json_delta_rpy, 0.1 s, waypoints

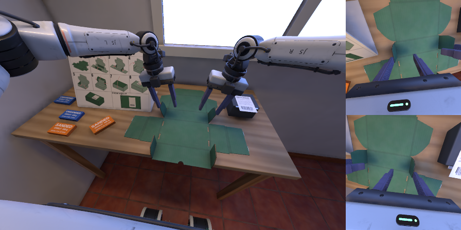R 541 -100 884, 1 20 -98, -2 -98 -20, 71. L 546 97 885, 1 -21 -98, -2 -98 21, 70. Base. Head 8 47. Camera 146 11 1247, 68 10 -73, 14 -99 0

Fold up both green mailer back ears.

{"right": {"position": {"x": 0.1, "y": 27.2, "z": -11.3}, "rotation": {"roll": 3.8, "pitch": 0.6, "yaw": 0.3}, "grip": 0.24}, "left": {"position": {"x": -0.1, "y": -25.3, "z": -10.3}, "rotation": {"roll": -3.2, "pitch": 0.4, "yaw": -0.6}, "grip": 0.23}, "head": {"pan": -0.3, "tilt": -0.3}}
